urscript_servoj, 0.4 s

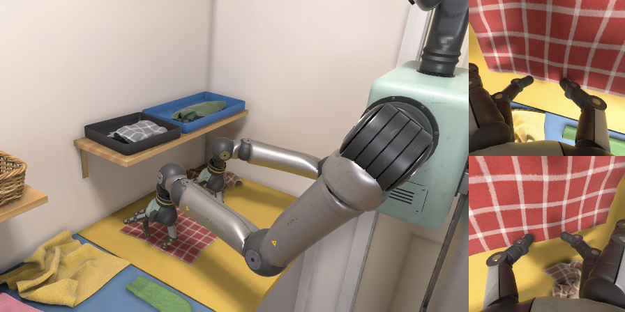R joints 30 1 -13 69 -35 -82 45, 665 -125 826, 25 0 -97, 97 3 25, 44, tips 0 -31 144, 23 103 129, 0 30 146, -23 102 129. L joints 26 -2 -13 73 -12 -86 28, 654 127 826, 24 0 -97, -97 -4 -24, 43, tips 0 31 145, 23 -102 129, 0 -30 146, -23 -102 130. Torso joints 811. Base. Camera -24 854 1549, 47 -79 -41, -84 -54 8
servoj([0.5271, 0.0194, -0.2240, 1.1982, -0.6094, -1.4285, 0.7903]) # right
rq_move(167) # right
set_thumb([0.000, -0.031, 0.144]) # right
set_index([0.023, 0.103, 0.129]) # right
set_middle([0.000, 0.030, 0.146]) # right
set_ring([-0.023, 0.102, 0.129]) # right
servoj([0.4551, -0.0264, -0.2242, 1.2827, -0.2149, -1.4928, 0.4819]) # left
rq_move(168) # left
set_thumb([0.000, 0.031, 0.145]) # left
set_index([0.023, -0.102, 0.129]) # left
set_middle([0.000, -0.030, 0.146]) # left
set_ring([-0.023, -0.102, 0.130]) # left
set_torso([0.811])
set_base([0.000, 0.000, 0.0000])

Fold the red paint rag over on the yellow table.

servoj([0.4867, 0.0134, -0.2078, 1.2531, -0.6249, -1.4627, 0.7948]) # right
rq_move(163) # right
set_thumb([0.000, -0.033, 0.145]) # right
set_index([0.023, 0.103, 0.130]) # right
servoj([0.4202, -0.0281, -0.2213, 1.3277, -0.2160, -1.5242, 0.4807]) # left
rq_move(161) # left
set_thumb([0.000, 0.034, 0.146]) # left
set_ring([-0.023, -0.103, 0.129]) # left
set_base([0.000, 0.000, 0.0001])
